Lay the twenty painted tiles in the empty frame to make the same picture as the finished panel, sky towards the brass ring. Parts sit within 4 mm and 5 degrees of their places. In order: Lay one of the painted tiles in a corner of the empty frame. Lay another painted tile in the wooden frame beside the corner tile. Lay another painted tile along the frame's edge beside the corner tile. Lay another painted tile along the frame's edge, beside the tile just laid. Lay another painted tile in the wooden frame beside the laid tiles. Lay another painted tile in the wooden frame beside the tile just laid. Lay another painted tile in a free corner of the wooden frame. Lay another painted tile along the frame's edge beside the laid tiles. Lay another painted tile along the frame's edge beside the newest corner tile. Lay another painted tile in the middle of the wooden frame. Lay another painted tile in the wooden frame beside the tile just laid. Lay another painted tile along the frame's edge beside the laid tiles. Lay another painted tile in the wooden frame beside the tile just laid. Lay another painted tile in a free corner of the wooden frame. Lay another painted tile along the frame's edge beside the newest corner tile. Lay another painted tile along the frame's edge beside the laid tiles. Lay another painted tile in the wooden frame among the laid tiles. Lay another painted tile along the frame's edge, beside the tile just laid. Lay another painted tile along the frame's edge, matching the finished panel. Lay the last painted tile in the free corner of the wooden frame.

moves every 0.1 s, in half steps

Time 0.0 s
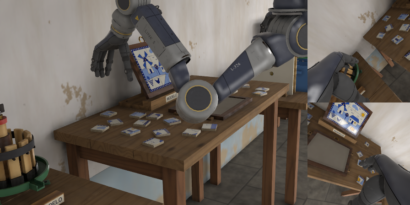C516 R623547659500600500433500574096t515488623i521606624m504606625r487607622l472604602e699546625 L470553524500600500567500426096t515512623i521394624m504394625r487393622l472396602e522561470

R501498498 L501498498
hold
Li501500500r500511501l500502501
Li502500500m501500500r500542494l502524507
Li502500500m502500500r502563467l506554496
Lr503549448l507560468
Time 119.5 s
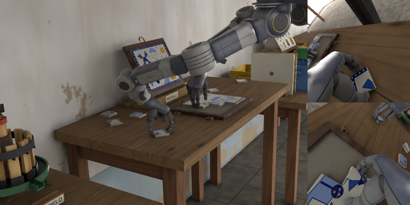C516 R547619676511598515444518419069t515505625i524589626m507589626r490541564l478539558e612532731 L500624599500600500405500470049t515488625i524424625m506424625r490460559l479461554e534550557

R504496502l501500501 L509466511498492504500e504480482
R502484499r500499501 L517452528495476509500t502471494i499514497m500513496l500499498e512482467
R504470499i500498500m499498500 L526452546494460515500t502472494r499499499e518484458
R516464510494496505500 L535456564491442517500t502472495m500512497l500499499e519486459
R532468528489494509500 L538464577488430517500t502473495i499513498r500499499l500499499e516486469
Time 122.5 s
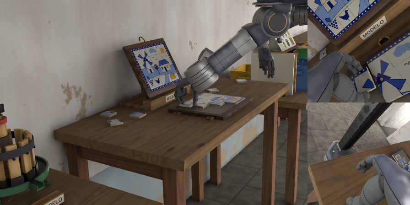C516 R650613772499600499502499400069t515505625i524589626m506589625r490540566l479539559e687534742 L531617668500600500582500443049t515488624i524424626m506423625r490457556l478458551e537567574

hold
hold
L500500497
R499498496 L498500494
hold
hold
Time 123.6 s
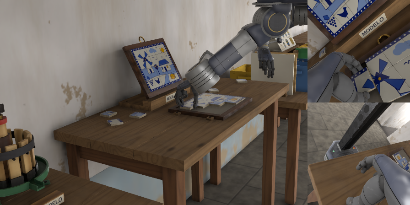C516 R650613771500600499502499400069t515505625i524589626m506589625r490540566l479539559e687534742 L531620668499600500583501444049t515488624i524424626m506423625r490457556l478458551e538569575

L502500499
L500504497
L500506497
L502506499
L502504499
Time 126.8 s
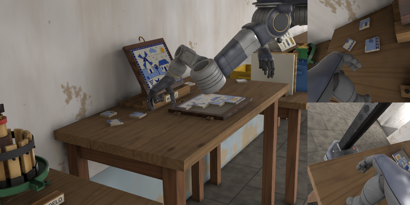C516 R650613771500600499502499400069t515505625i524589626m506589625r490540566l479539559e687534742 L501612636506600500600494499068t515494624i524412626m506412626r490460566l478461559e541566558

L431502397499450506500e518500471
L440502408498456507500e511498478
L450500425498464507500
L463498447498474507500
L478498466498484504500
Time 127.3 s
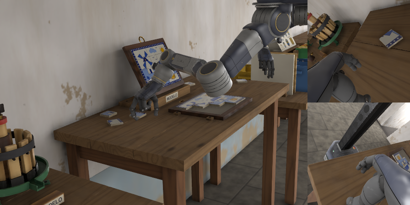C516 R650613771500600499502499400069t515505625i524589626m506589625r490540566l479539559e687534742 L485613614500600501593499537068t515494624i524412626m506412626r490460566l478461559e545566552

L492500483498492501500
L499500496498498501500
hold
hold
hold
hold
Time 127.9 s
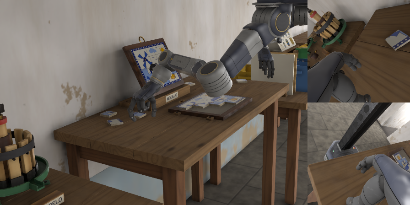C516 R650613771500600499502499400069t515505625i524589626m506589625r490540566l479539559e687534742 L484613612500600500591501540068t515494624i524412626m506412626r490460566l478461559e545566552

B503500500
B511499500
B523499499
L497502502 B535498499
B543497499
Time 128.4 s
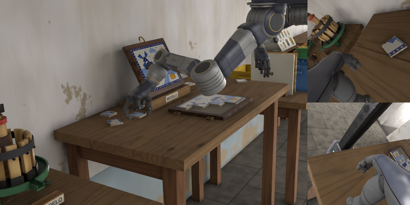C516 R644612776499600500502500400069t515505625i524589626m506589625r490540566l479539559e679534748 L477612617499600500592501540068t515494624i524412626m506412626r490460566l478461559e537566559

B547497499
B548497498
B546497498
B541498499
B532499499
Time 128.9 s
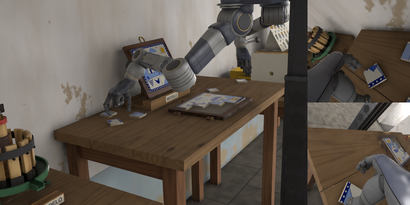C516 R623613793500600499501499400069t515505625i524589626m506589625r490540566l479539559e660534764 L456613635500600499592501540068t515494624i524412626m506412626r490460566l478461559e517566575

B521499499
B509499500
hold
hold
hold
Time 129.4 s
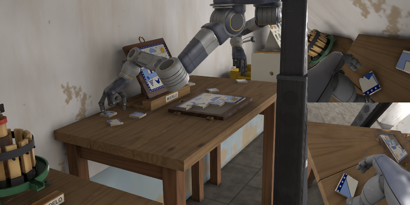C516 R620613796499600499501499400069t515505625i524589626m506589625r490540566l479539559e657534767 L453612638499600500592501540068t515494624i524412626m506412626r490460566l478461559e513566578

hold
hold
hold
hold
hold
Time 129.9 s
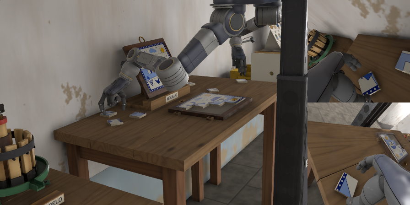C516 R619613796500600499501499400069t515505625i524589626m506589625r490540566l479539559e656534767 L452613639500600500592500539068t515494624i524412626m506412626r490460566l478461559e512566579

hold
L501516494
L499534493
L501540492
L501538494
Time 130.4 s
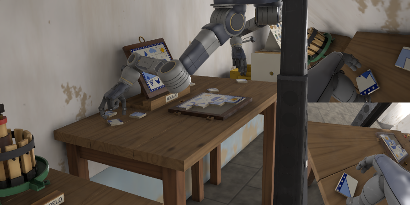C516 R619613796500600499501499400069t515505625i524589626m506589625r490540566l479539559e656534767 L452619638500600500592500539068t515494624i524412626m506412626r490460566l478461559e514568578

L502536496
L503532497e503506503
L500518497
hold
L502506499t500500501
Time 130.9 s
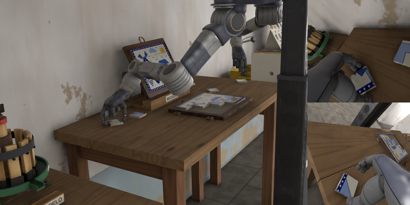C516 R620613796500600499501499400069t515505625i524589626m506589625r490540566l479539559e656534767 L452624637499600499592501539068t515495624i524412626m506412625r490460566l478461559e516570579

hold
Lt500494500i500503500m500504500
Lt500489500i500511500m500512500
L503506497500498500500i500511500
Lt500494500i500506500m500506500
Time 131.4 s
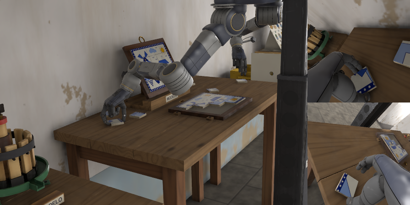C516 R619613796500600499501499400069t515505625i524589626m506589625r490540566l479539559e656534767 L452624638499600500592501540053t515490625i524421626m506422625r490460566l478461559e515570579

L500506497500500500500t501488499i499504499m500503499r500500499l501500499
Lt502477497i499508499m500507498r500500497l501500497
Lt503469494i499512498m500511497
Lm500511497r500500497l501500497
Lt502469494i499515498m499515497r500500497
L500506497l500500498
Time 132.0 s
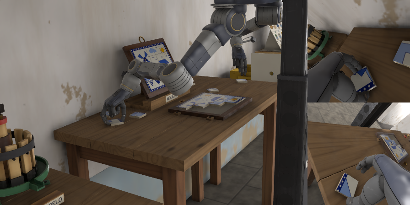C516 R619613796500600499501499400069t515505625i524589626m506589625r490540566l479539559e656534767 L452624638500600500592500540049t515487624i524422625m506422625r490460562l479461555e516570579

Lm499515496r500500497l500500498
Lm500514496l500500498
L503504497500502500500t502471494i499513498r500499497l500499498
L506488498500504497500m500513497l500499498
L510468500501508494500t502473495m500512497
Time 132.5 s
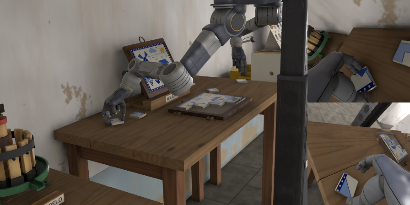C516 R619613796500600499501499400069t515505625i524589626m506589625r490540566l479539559e656534767 L453623638501600500593499538049t515487624i524423625m506423625r490459557l479460552e516570578

L527454504504524492500i499512498r499499499l500499499
L546452509506542488500e510476461
L565458514502558483500t502474495r500499499l500499499e512470454
L578464520501572482500e515470457
L583478523499576483500e515472462
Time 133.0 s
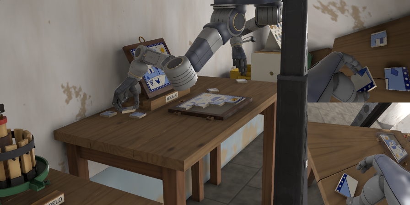C516 R619613796500600499501499400069t515505625i524589626m506589625r490540566l479539559e656534767 L469612642515599498598485488049t515487624i524423625m507423625r490458556l478458551e519564568

L586492523497578484500r500498499e512474470
L588498524497578487500e507476477
L588498524497576493500e503478482
L588498524497576497500e500480487
L590498522499578498500e498480488
